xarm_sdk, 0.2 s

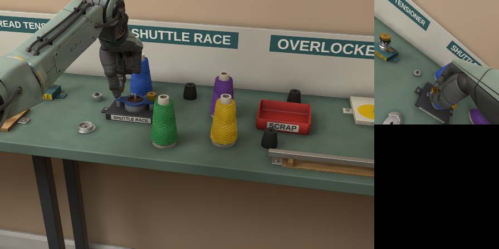R 612 104 68, 0 0 -100, 93 36 0, 5, tips 19 39 148, 22 73 150, 8 53 77, -14 50 68. Camera -157 -557 546, 74 45 -50, 53 -85 1
arm.set_servo_cartesian([612.4, 103.8, 67.9, -179.8, -0.1, 111.1])
arm.set_gripper_position(39)
arm.move_thumb(19.3, 38.6, 148.2)
arm.move_index(21.5, 73.4, 149.8)
arm.move_middle(8.4, 52.6, 76.7)
arm.move_ring(-13.6, 50.3, 68.5)

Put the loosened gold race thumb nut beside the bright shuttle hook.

arm.set_servo_cartesian([612.4, 103.8, 71.3, -179.8, -0.1, 111.1])
arm.set_gripper_position(0)
arm.move_thumb(21.3, 54.6, 143.3)
arm.move_index(23.8, 57.5, 144.6)
arm.move_middle(8.4, 52.9, 76.2)
arm.move_ring(-13.6, 51.0, 67.4)
